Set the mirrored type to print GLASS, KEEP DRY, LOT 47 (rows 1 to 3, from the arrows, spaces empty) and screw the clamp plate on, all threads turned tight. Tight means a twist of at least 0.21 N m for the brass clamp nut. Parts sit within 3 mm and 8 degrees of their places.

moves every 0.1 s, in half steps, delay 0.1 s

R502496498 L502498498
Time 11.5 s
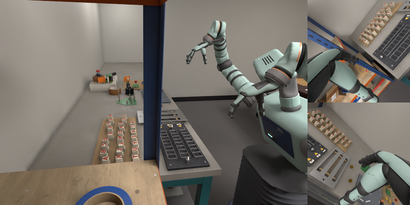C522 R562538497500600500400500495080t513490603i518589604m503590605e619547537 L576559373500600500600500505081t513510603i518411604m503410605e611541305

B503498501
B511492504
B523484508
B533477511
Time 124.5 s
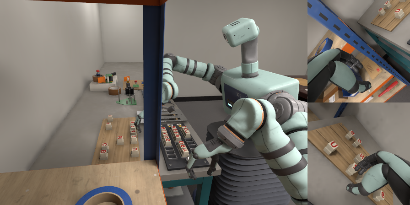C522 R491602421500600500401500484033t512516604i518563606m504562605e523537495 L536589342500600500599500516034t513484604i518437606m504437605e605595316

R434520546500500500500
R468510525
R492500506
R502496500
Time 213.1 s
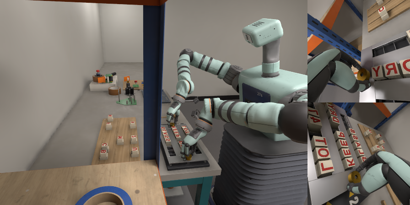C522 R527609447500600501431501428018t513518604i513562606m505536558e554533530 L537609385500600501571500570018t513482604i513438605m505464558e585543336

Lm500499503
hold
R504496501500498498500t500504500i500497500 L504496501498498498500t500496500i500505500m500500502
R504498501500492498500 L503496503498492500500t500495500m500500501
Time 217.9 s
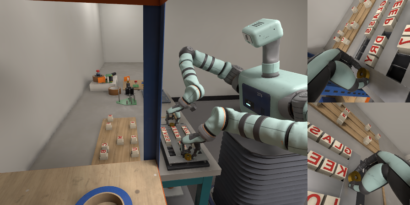C522 R527610447501600499404501528010t511523604i516555605m506537556e551527505 L537610385501600499595499468009t512476603i514443605m506464557e604549320

Rm500500498 L502496502502530500500t502491497i503516495
R503496503500506502500t504514496i500484495m500501498 L503496503500506500500t501492498i502514496m500499498
Lt500493499i502512497
Ri501484495
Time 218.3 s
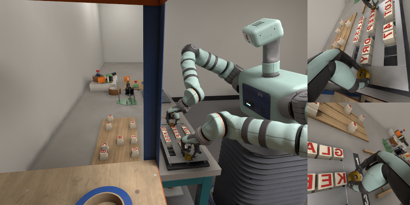C522 R527610447500600500418501558011t514523604i514556605m506537553e552524496 L537610385500600500579500439011t514477604i512443605m506464554e606549319

R504496501500506500500t500506498i501493498 L504496501500504500500t500497499i501505499
R504494501500510500500t499500500i501500500m500499501 L504496501500510500500t500500499i500500499m500501501
R504496501500480500500t499499500i501501500 L504496501500480498500t500501500i500499500
R502496500500436500500t500498500i501501500 L506498501500436498500t500502500i500499500
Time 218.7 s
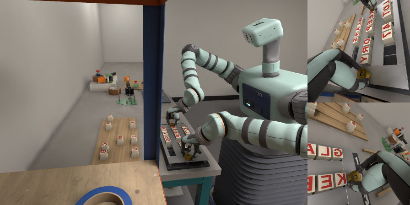C522 R527609447500600500421500561012t514523604i513557605m506538553e552524494 L537610385500600500577500436012t514477604i512442605m506463553e606549319

R502496502500410500500t500497500i501501500 L503496505498410500500t500503500i500499500
R503498503500400500500t500497500i501501500 L499496504498400502500t500503500i500499500
R502498500498398500500 L500496502500396502500
R502498500498398500500 L500496500500396500500
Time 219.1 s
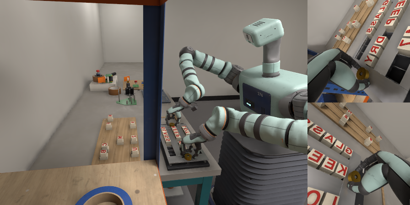C522 R527609447501600501400501505015t514520604i514560606m506537553e550530512 L537610385501600500600499491016t513480604i512439605m506464554e601548322

R502498502498398500500t500498500i499500500m500500502e517530586 L502496502500396500500t500502500m500500503e423478567
R502498502498398500500m500500505 L502498502498396500500m500500505
R502496502498424502500t499498501i498501500m500499506 L502496502496424499500t500502501m500500505
R500494500498466502500m500500505 L502496502498466500500i501500500m499500505
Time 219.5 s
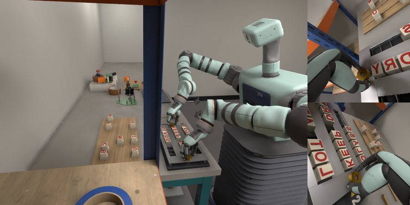C522 R527610447501600501425501434017t514518604i514560606m506537555e553536530 L537610385500600501577499564018t513481604i512439605m506464556e586544334

R502496498498492500500m500500504 L504496499
Rm500501503 Lt499500500m500499503
L504498499498500500500
hold
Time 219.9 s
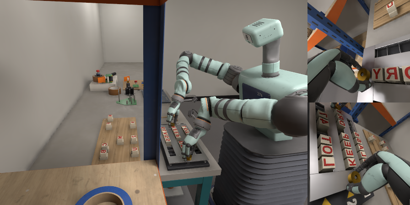C522 R527609447500600500436500423019t513517605i513561605m506536561e554536533 L537609385500600500567500574019t513483605i513439605m505464561e583542338

R502498500500498500500t500505500i500496500 L502498502500498500500t500497500i500504500
R502498500500492500500t500506499i500495499 L502498500500492500500t500495500i500505500
R502498500500488500500t501519495i502482495m500500498 L502496500500486500500i499505500
R502498500500484500500t500502500i500498500m500500501 L502496500500484500500t500499500i500502500
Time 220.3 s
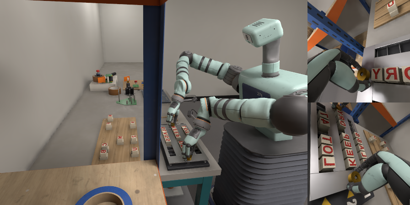C522 R527609447500600500438500421015t513520605i513559605m506537562e554536533 L537610385500600500565500576016t513481604i513441606m506463562e583542339

R502496500500494500500t501514496i502487496m500500499 L502496500500496500500t501489497i501512496m500500499
R504498501502538498500t502526490i504475490m500500498 L502498500500538500500t502478492i504523491m500500497
R504498499502582498500t503532485i506469485 L502498500502580500500t503474490i505527489
R502496498500602502500t503529487i504470486m500500497 L504496499502600500500m500500497
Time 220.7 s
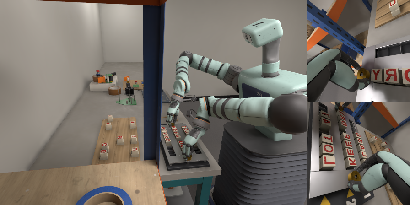C522 R527610447501600501434501425010t513524604i514556605m506537561e554536532 L537610385501600500569500573011t513477604i513444605m506463561e584542338

R502496498500606502500t506528488m500500497 L504496499500606500500t503475490i505527488m500500497
R502496500500606502500t506526489i503473488 L504498501500608500500t502476491i505526490
R502496502502608502500t506523491i503477491m500500497 L504498501502608500500t500480493i504523492m500500497
R502496502502606500500t505518494i502481494 L504498501502606498500t500482494i504521493
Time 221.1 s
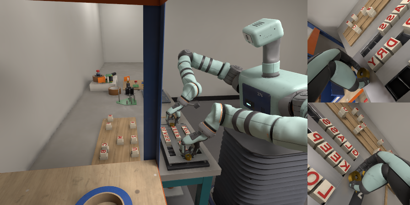C522 R527610447501600499400501493010t511524604i514556605m506537557e550533517 L537610385501600499600499503010t514476604i512444605m506463558e599549324

R502496502502598500500t505514496i500485496m500500498 L504498501502598500500t500487496i503518495m500500498
R502496502502564502500t505513496i499486496m500500498 L502496502504562501500t500490497i503515495m500500498
R502496502502524502500t503512497i500488497m500500498 L502496502504524501500t500492498i502514496m500500498
Rt502509498i501490498 Lt500493498i502512497m500500498
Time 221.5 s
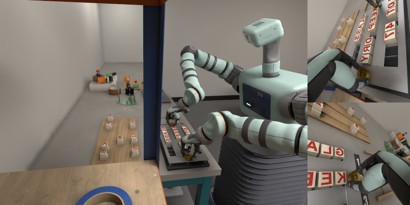C522 R527610447500600500417500556011t514523604i513556605m506537555e551526497 L537610385500600500581500441011t513476604i513443605m506463555e606549319

Rt501508498i501491498m500501499 Lt500490497i502514496m500499498
R504496501500502500500t501507498i501493498 Lt500491498i501512497
R504496501500506500500t500503499i500497499 L503496503500506500500t500497499i500505499m500500501
R502496500500506500500t500499500i500500499m500499501 Lt500501500i500499500
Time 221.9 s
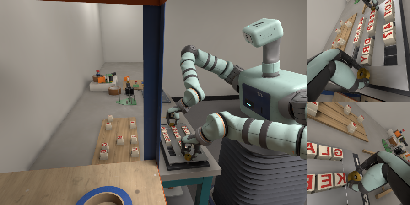C522 R527609447500600500419500558012t514523604i513557605m506538553e551526496 L537610385500600500579500439011t513477604i513443605m506462553e606550319

R502496500500472498500i500501500 L504498501498472498500t500501500
R503498503500430498500t500498500i500501500 L504498501498430498500t500502500i501498500
R503498505498406500500t500497500i500501500e491534594 L503496503498406500500t500503500i500498500e469496518
R502498502498400500500t500496500i500502500 L501498504500398502500t500503500
